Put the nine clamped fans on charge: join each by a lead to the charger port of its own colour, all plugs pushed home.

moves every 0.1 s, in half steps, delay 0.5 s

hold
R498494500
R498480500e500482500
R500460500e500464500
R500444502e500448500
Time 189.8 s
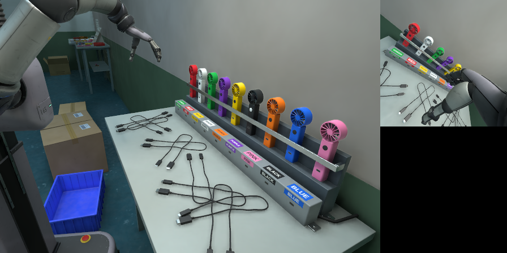C525 R457535469500600500599500511081t513490603i518589604m503590605r489590602e426492390

R500438502e500444502
R498442501e500444500
R498456500e502450500
R498476500e502468499
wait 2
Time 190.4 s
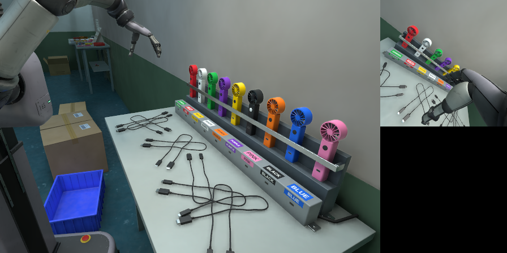C525 R457528469500600500599500511081t513490603i518589604m503590605r489590602e425485390

hold
B501499501
B504494505
B510486513
B517476522
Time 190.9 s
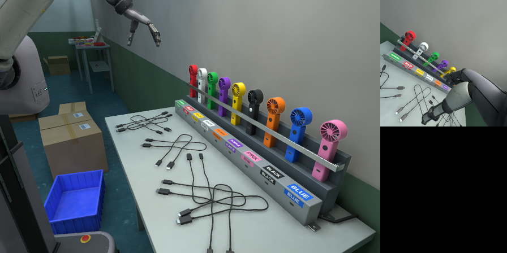C525 R457522469500600500599500511081t513490603i518589604m503590605r489590602e426478390

B524467530
B529459537
B534453543
B538449547
B540446549
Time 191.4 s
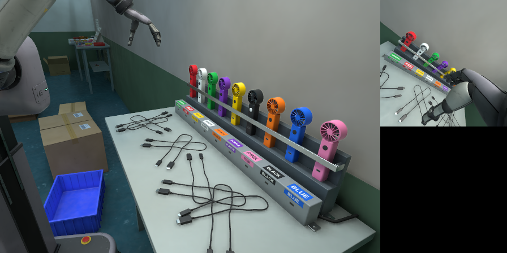C525 R458521468500600500599500514081t513490603i518589604m503590605r489590602e431478388

B541445551
B540446550
B539448548
B535453544
B530459539
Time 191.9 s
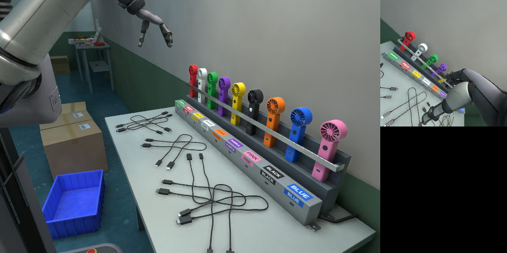C525 R471521461500600500596500529081t513490603i518589604m503590605r489590602e455478378

B524466531
B519474523
B512483515
hold
hold
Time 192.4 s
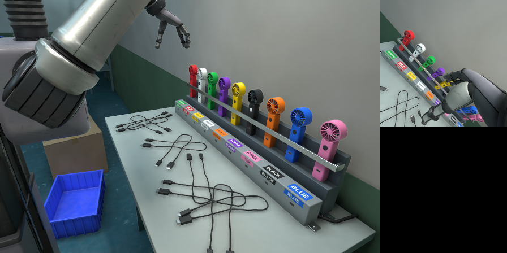C525 R485522457500600500589500545081t513490603i518589604m503590605r489590602e483478373

hold
hold
hold
hold
hold
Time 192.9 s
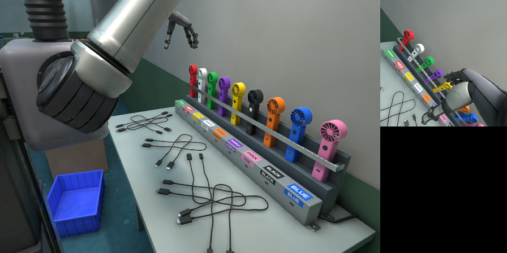C525 R489522456500600500587500549081t513490603i518589604m503590605r489590602e491478372

hold
hold
Ri499500500m500494500r500499500
Ri497500500m500472495r500483501
Ri496500500m501453477r501456489
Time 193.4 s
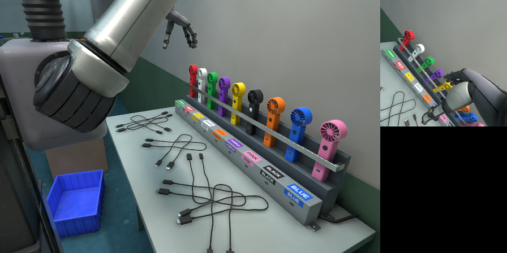C525 R489522456500600500587500549081t513490603i518589604m503590605r489590602e491478372

Ri496500500m502456463r502447464
Rm502475466r502463455
Rr501486465
Rm500498493
Rm500500495r500500495
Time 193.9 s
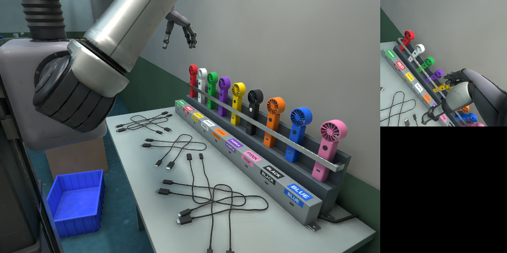C525 R489522456500600500587500549073t513490603i515589604m503562600r490570602e491478372

R500500497500502500500t500504501i500496501
R502508487502512501500t500512501i500488501
R507518470506526502500i500488501
R513534450509544504500t500513500i500491499
R519546432512560504500t500511500i500492499
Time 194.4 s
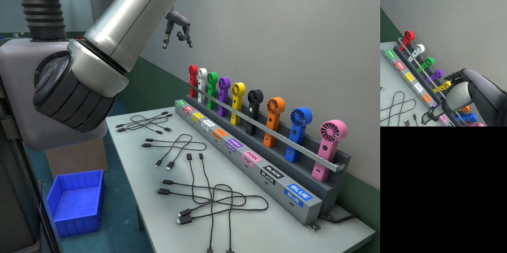C525 R489522456500600500587500549060t513489603i513588604m505537565r491533557e491478372

R520552420515568504500t500513500i500490500
R520554417514572501500t500504500i500495500
R520556417516574499500t501513499i501488499m500500499r500500499
R520556417516574499500t500501500i500497500m500499500
R519556419515574496500t500502500i500496500
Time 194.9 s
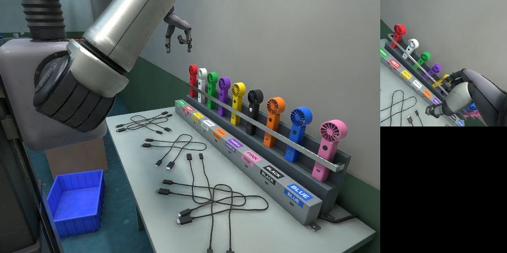C525 R491526450498600505596500530037t513505604i513572605m505537562r491533556e492477368

R519556419515574496500t500505499i500494499
R519556419515574494500t502525493i503475492m500500498r500501498
R518556420513574492500t500505499i500495499m500501500r500501500
R518556420512574491500t499495502i498508502r500500501
R518556421510574490500t499488503i498515504m500500501
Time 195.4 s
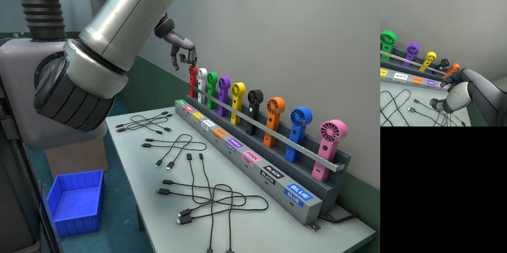C525 R495538432504599516597500477022t513515604i513562605m505536562r491533555e493475362

R518556420510574487500
R518556420510574487500
R518556423508574486500t500499500
R518556423506574485500
R518556426505574484500
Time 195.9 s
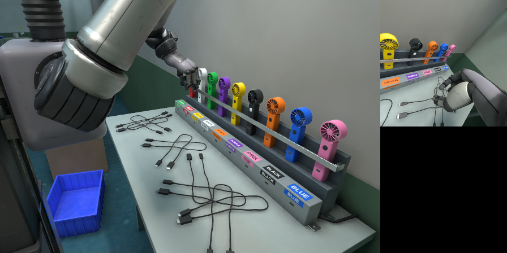C525 R500550416519596520572500431015t513520604i513559605m505537562r491534555e493475360

R517556425502574484500
R520556425502574484500
R520556425499574484500
R521556426498574483500
R520556427496574485500
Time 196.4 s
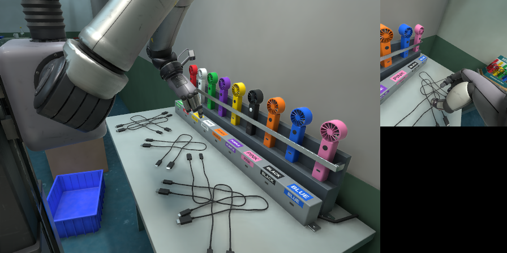C525 R505562399537592510526500403018t513518604i513561605m505536562r491534555e495477362

R520556427494574485500
R521558426494574485500
R521558426491572486500
R523556427490572487500
R524556428488572489500
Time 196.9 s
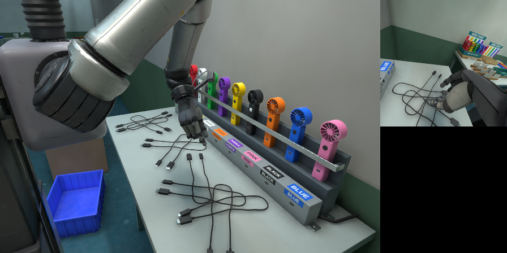C525 R509574382547587486473500404019t513518604i513561605m505536562r491534555e501483364

R526556427488574489500
R527558425487574490500
R527558425486574492500
R527560425485572494500
R527560428484570495500
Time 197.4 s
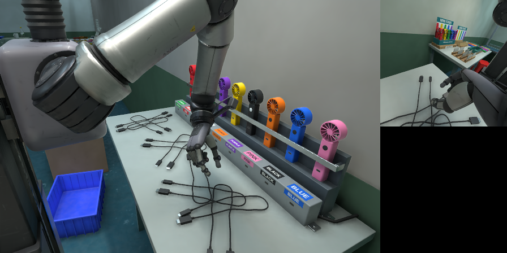C525 R514586366540581457427500431019t513518604i513561605m505536562r491534555e509492361

R525554434485564496500
R521546443488554499500
R514534455491542498500
R510524467493530500500
hold
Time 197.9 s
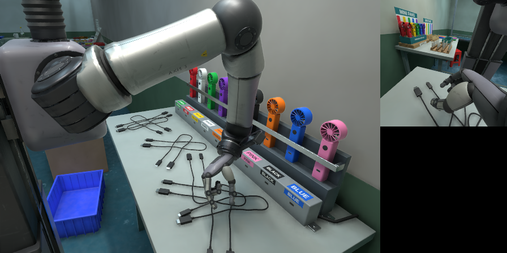C525 R519599349514573433402500479019t513518604i513561605m505536562r491534555e518506353

R502506494498508499500
hold
hold
R497498500
hold
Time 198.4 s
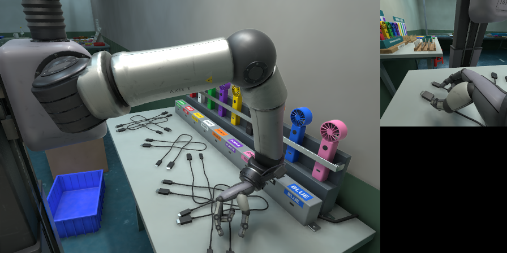C525 R522606339493568427400500509019t513518604i513561605m505536562r491534555e521515346

R498502493500502500500
R496510479500504500500
R494518468500506500500
R493520462500508500500
R495516471
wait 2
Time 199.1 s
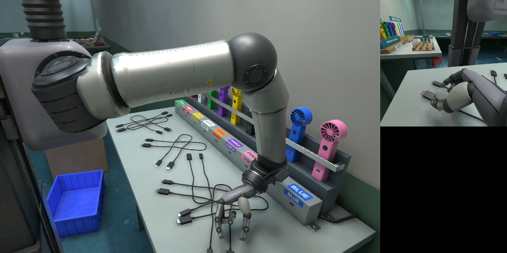C525 R522607338492568427401500511019t513518604i513561605m505536562r491534555e521516345

hold
hold
hold
hold
R496496502
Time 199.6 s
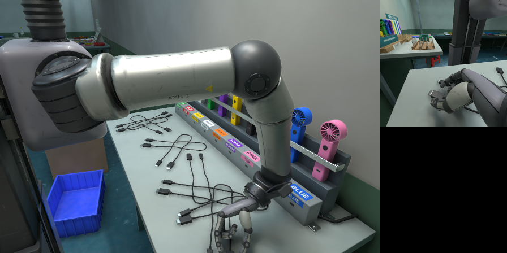C525 R521610333489568428401500515019t513518604i513561605m505536562r491534555e522518342

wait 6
R499502502
R499506502
R499510502
R497510500
R497510500
R497510500
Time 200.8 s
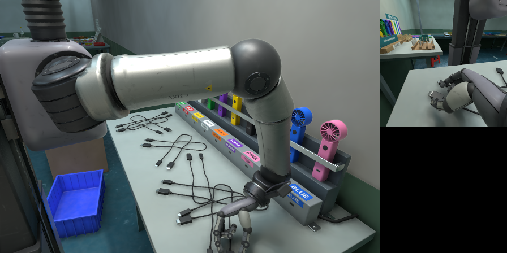C525 R521610333489568428401500515019t513518604i513561605m505536562r491534555e522518342

R499510502
R499510502
R499510502
R499510502
R497498500i499500500
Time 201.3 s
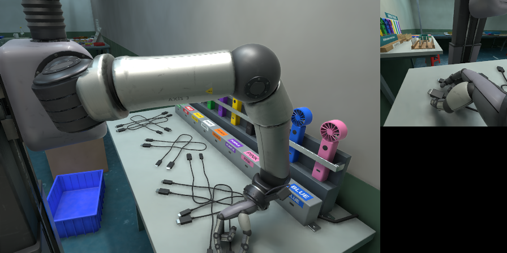C525 R521612333489568428401500515019t513518604i513561605m505536562r491534555e522520343

Rt498500500
Ri498501500
Rt498500500
hold
Rt498500500
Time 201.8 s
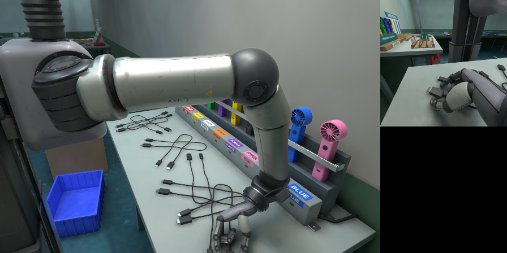C525 R521614333489568428401500514019t514517604i514560605m505536562r491534555e522521343

R499498502t499501500
R499496502
R500494500
Ri500499500
R498498499t500502500i500497500
R498502499t501507499i501492499m500500499r500500499
R497506500t500505500i500495500m500500501r501500500
R499506502t500504500i500495500m500500501r501500500
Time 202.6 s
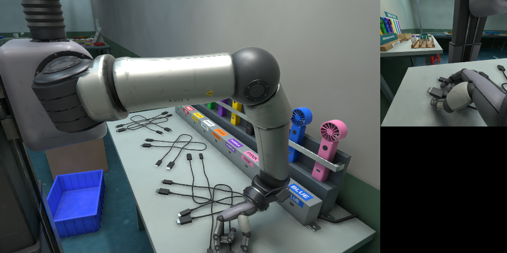C525 R521613333489568428401500515018t512518604i512561605m505536562r491534555e522520343

R499506502t500503500i500497500r500500501
Rt499503500i500496500
Rt499504500i500495500
Rt499504500
R500504500t499505500i500494500
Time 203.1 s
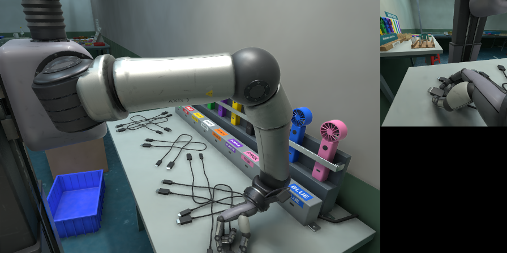C525 R521613333489568428401500515010t513523604i513555605m505536562r492534555e522521343

R501500498t499505499i500494498m500500499r500500499
R501498498t500511496i502487495m500500498r500500498
R501492498t501517493i503482492m500500497r500500497
R500486500
R497476500t500512496i500489496m500500497r500500498
R496476502t500507498i499494498m500500497r500500498
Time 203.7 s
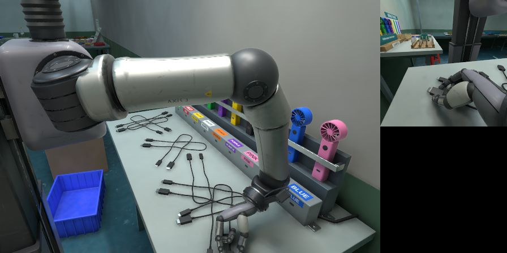C525 R521613333489568428401500515007t514525605i513553606m505536563r492534556e522521343

Rr500500498
Rt501507498m500500497r500500498
Rr500500498
hold
Rm500500498r500501498
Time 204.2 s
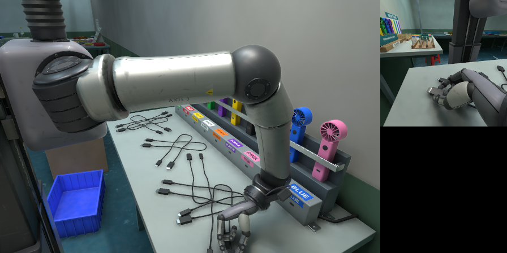C525 R521611333489568428401500515005t513526604i513551605m505536559r492534553e522518342

R499496502
R502488504500490500500
R504476508500478500500
R511464516500458500500m500501499r500501499
R515456524500444500500
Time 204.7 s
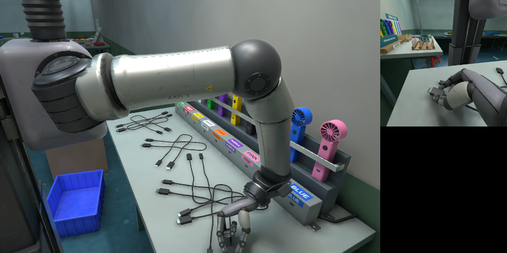C525 R521610333489568428401500515006t513526604i513552605m505537555r492534549e522518342

R523460530500434500500
R526466532500430500500
R527478533500430500500
R527484533500430500500
R529492532500430500500
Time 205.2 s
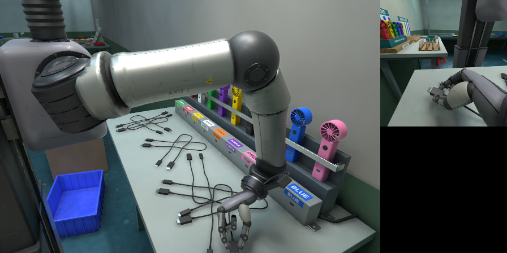C525 R523605335503568427400500495006t513526604i513552605m505537553r492535548e521513346

R530494533498428499500
R531498531500428500500
R531498531500428500500
R533500530500430500500
R534500528500430500500
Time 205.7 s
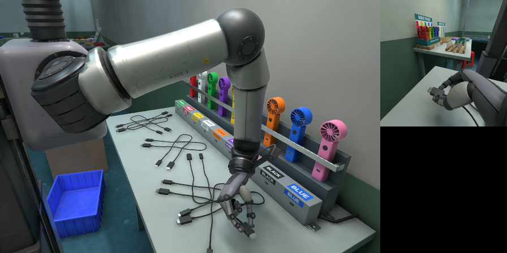C525 R531600342538569438415500447006t513526604i513552605m505538553r492536548e517506357

R535504527500430500500
R536504525500430500500e478490536
R537508523501430498500
R539508522501430498500
R540512520500430500500t501508498i501492498
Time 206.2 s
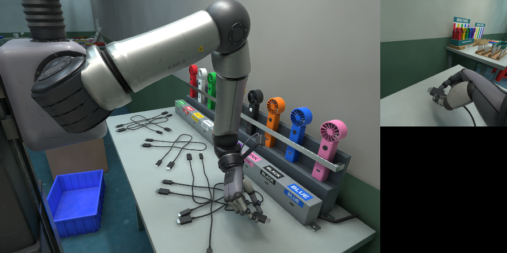C525 R539601349564568465453500412006t513526604i513552605m505538553r492536548e513503366

R541514519500430500500t501507498i501493498
R538516516500436500500t501508498i501492498
R535514514500444500500t501510498i501490497
R526512509500458500500t501511497i502488496
R520508507500468500500t501507498i501493498r500501499
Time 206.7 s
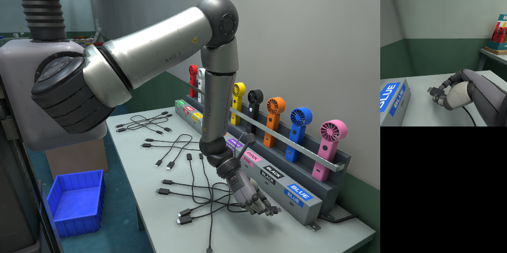C525 R548602355573568502502500400006t513526604i513552605m505538553r492536548e509502372

R511504506
R505500504500490500500
hold
hold
hold
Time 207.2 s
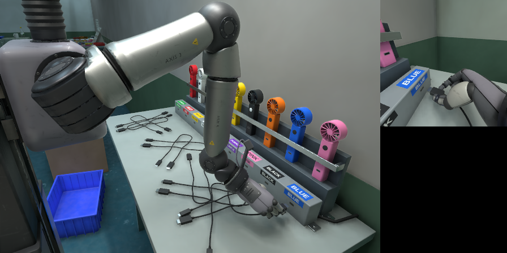C525 R555606358567568529539500408006t514526604i513552605m505538553r492536547e511504371

R504498501498500499500
R512498501497498498500
R515498504
R511498506
R505498506
R501498506
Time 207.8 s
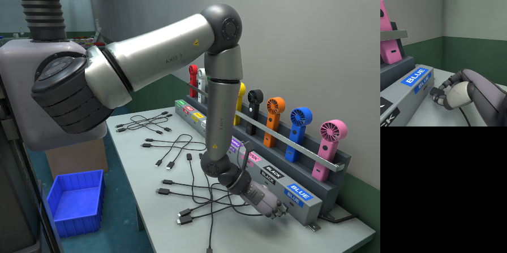C525 R556606359566569531543500410006t514526604i513552605m505538553r492537547e511505370

R498498506
R498500506
R497500508
hold
R497500508
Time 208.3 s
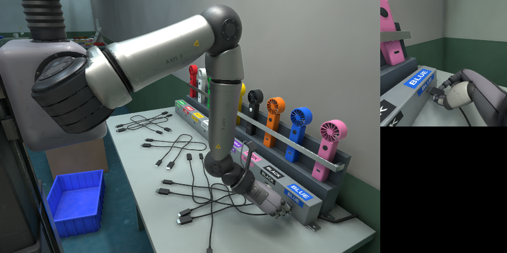C525 R558606359566568531544498410006t514526604i513552605m505538553r492537547e511505371

hold
R496498505
R498498503t499508498i501491497r500499501
Rt499509498i502489497
Rt499511497i502488496
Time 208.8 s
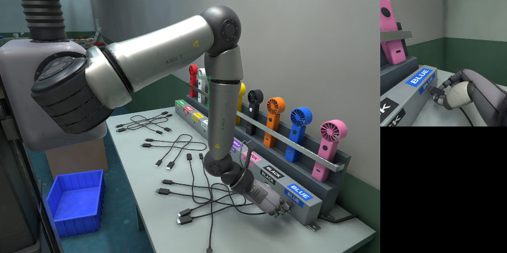C525 R558606360566568531544498410006t514526604i513552605m505538553r492537547e511505371

Rt499512496i502486495
Rt500514495i503484494r500501499
R500498503500502500500t500515495i503483494
R503498502500504500500
R505496504500506500500m500500499
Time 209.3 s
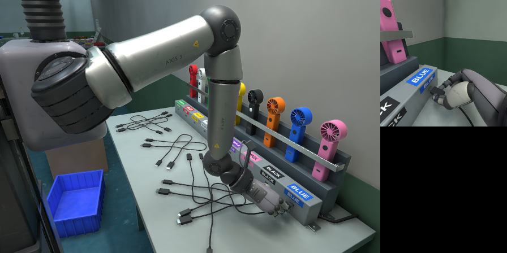C525 R557606360566568531544498410006t514526604i513552605m505538553r492536548e511505372

R508496503500508500500
R508496503500508500500
R505498504
hold
hold
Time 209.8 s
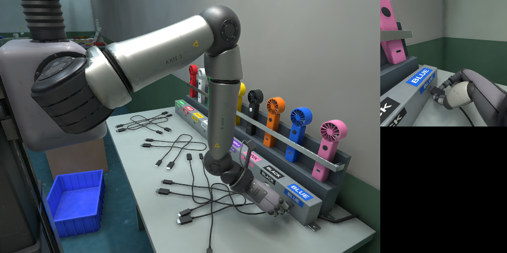C525 R558606360567568530542498409005t514527604i513552605m505538553r492537547e511505372

hold
Rt503522491i504476489m500500501
R506498502t504526488i505473486
R508498503503500500500t504527488i505472486
R508498506504502501500
R510498507504502501500t505526488
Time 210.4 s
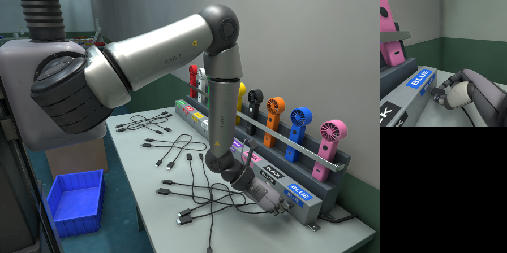C525 R558606360567569527539499408005t512527604i513552605m505537552r492537547e511505372

R513500510506502502500
R514500511506502502500
R516500512506502502500
R516498512504502501500
R518500513504502501500t508526488m500500499
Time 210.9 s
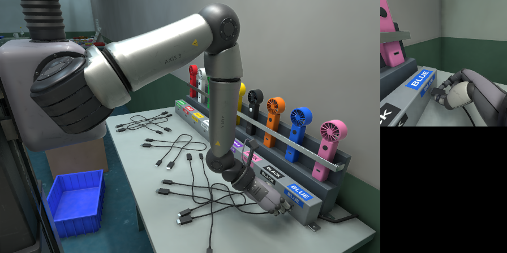C525 R558606360567569528538500408004t511528604i513552605m505537553r492537547e511504371

hold
hold
hold
R514500511503500500500t510525488
R515500514503502500500
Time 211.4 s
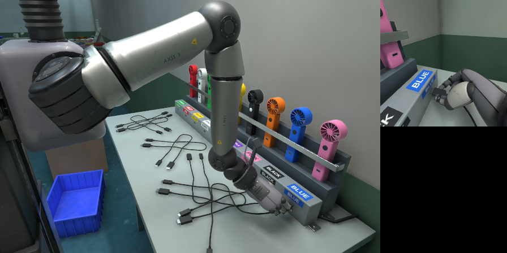C525 R559605361567569529536504407004t509528603i513552605m505537553r492537547e511504370

R516498515504502501500
R519500515503502500500
R521500516503502500500
R521500516
R518500516
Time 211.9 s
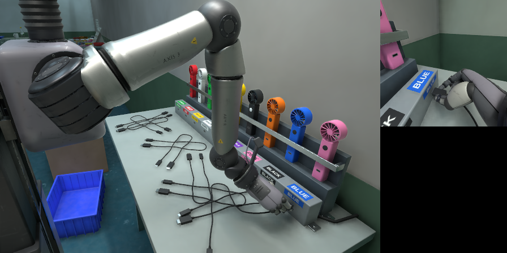C525 R559605361566569529535506407004t510528603i513552605m505537552r492537547e511503369

Rt505525489
hold
hold
R515502514
hold
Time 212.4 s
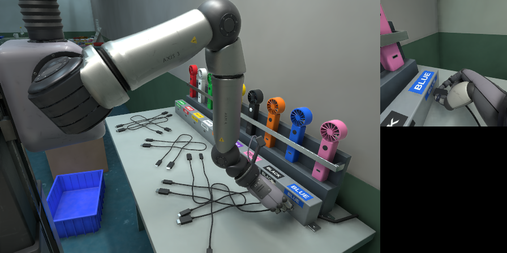C525 R560605361567569528533507406004t511529603i513552605m505537552r492537547e511503369

R512502511
R510502507
R505502504t504513496i502485495
R503502500t499500500i500500501
R503502500t500499500i500501500
R503502500t500497500i500502500
Rt501497500i500503499
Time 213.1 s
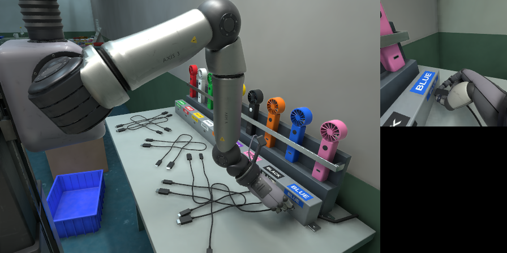C525 R561605362567569529533507406003t508529603i513553605m505537552r492537547e511503369

hold
R490500497498496499500i500501500
R477502490494490498500t501498500m500499503r500499503
R466506485491486496500t503498501m500499506r500499504
R462506481490484493500t503497501m500498506r500499504
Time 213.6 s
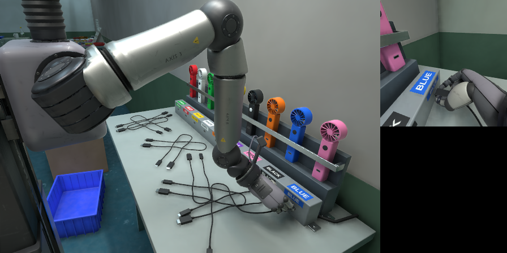C525 R561605362567569529533507406008t508526603i513556606m505537552r492537547e512503369

R466506485492486494500t503498501m500500503r500499505
R479502491495490496500m500500502
Rm500500502r500499504
Rm500500502
Rt501504500i501493499m500501504
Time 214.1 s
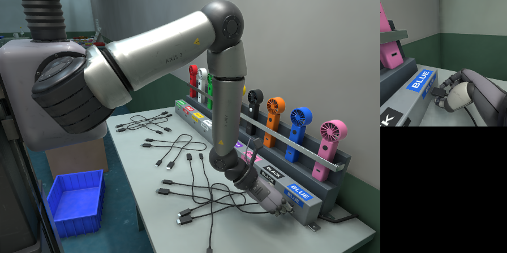C525 R558606360566569530539504408011t510523603i512557606m505536556r492536550e512504369

hold
Rt500504500i500494500
Rt500503500i500496500
Rt500503500
Rt500503500
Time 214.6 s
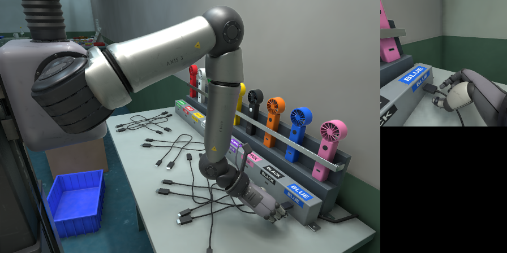C525 R554607358566568532544500410012t512522604i513557606m506536560r492534555e512506370

Rt500505499i501494498m500500499
Rt500502500i500500501m499500500
Rt500507498i501493498m500500499r500500499
Rt502515495i503486494m500500497r500500497
Rt501511496i502489495
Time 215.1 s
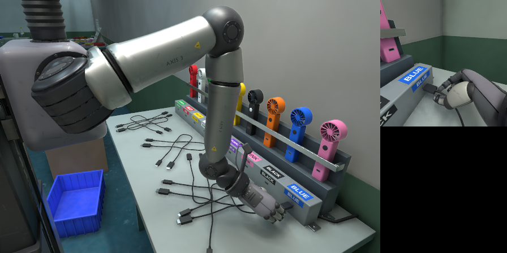C525 R554607358566568532544501410003t513527604i513549605m506537563r492534555e512506370

Rt500502500i500497499m500500497
Rt500498501i498501501m500500497r500500498
Ri499501501r500500498
Rt501500500m500500498
Ri500498500
